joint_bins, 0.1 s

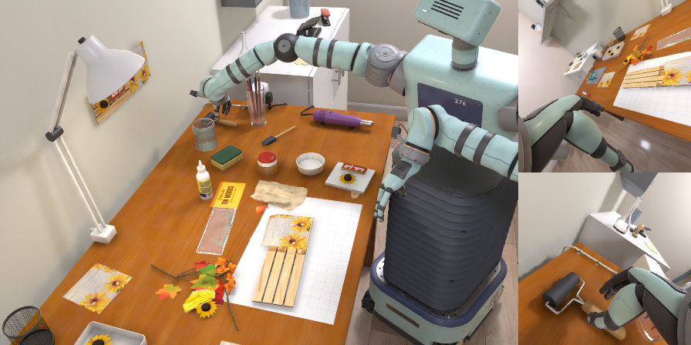R joints 88 90 -126 49 129 -88 166, 343 -777 43, 7 -21 -97, -94 -33 0, 34, tips 13 16 105, 18 63 105, 4 62 105. L joints 101 55 -65 121 100 -113 123, 515 76 200, 0 0 -100, -100 0 0, 81, tips 13 10 103, 18 -89 104, 3 -89 105. Torso joints 143. Base. Camera 1267 521 959, -51 -61 -61, -72 69 -9

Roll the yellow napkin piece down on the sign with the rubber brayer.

123 125 129 126 130 131 127 106 128 128 128 128 128 128 128 128 128 128 128 128 128 128 128 128 255 128 128 128 128 128 128 128 128 128 128 128 128 128
